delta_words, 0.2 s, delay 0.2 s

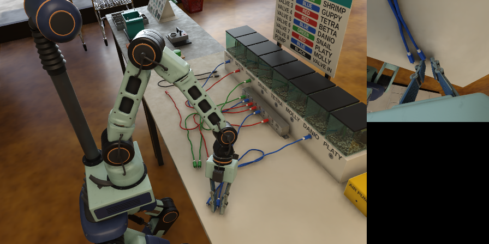R 28 904 624, -13 94 -32, 93 0 -38, 19. Base. Camera 929, -7 63 77, 99 10 0

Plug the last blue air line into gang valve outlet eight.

R left 3 away 1 tipaway 0
